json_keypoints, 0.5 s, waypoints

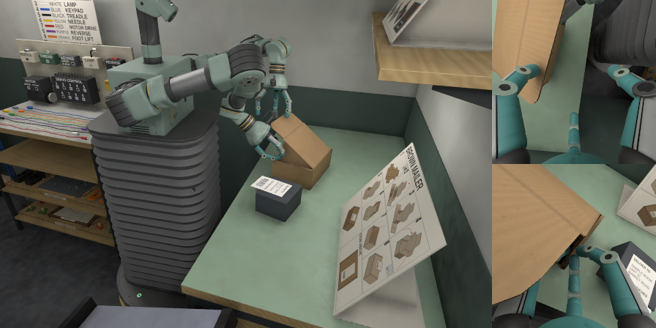R 470 20 111, 72 7 -69, -5 -99 -16, 9, tips 0 -16 148, 9 7 146, -9 6 147. L 416 188 204, 0 -27 -96, -86 -49 14, 114, tips 0 65 147, 57 -32 147, -56 -32 146. Base. Camera 571 -1003 645, -19 85 -49, 98 22 1
{"right": {"points": [382.7, 11.0, 193.1, 470.4, 34.2, 113.2, 468.9, 5.2, 108.6], "thumb": [0.0, -15.9, 147.7], "index": [9.3, 6.7, 146.3], "middle": [-9.0, 5.7, 146.6]}, "left": {"points": [416.5, 220.8, 319.4, 358.9, 155.3, 213.3, 473.9, 221.0, 194.6], "thumb": [0.0, 64.5, 146.9], "index": [56.8, -32.2, 147.0], "middle": [-56.1, -32.5, 146.4]}, "base": [0.0, 0.0, 0.000]}

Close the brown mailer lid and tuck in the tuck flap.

{"right": {"points": [360.4, 3.6, 208.7, 445.8, 36.7, 127.4, 443.1, -10.6, 119.5], "thumb": [0.0, -21.7, 146.7], "index": [18.1, 11.0, 146.3], "middle": [-18.9, 10.9, 146.7]}, "left": {"points": [416.7, 220.6, 319.2, 359.2, 155.4, 213.1, 473.5, 220.6, 194.4], "thumb": [0.0, 64.7, 146.9], "index": [54.8, -32.2, 146.9], "middle": [-55.9, -33.0, 146.3]}, "base": [-0.1, 0.0, 0.000]}
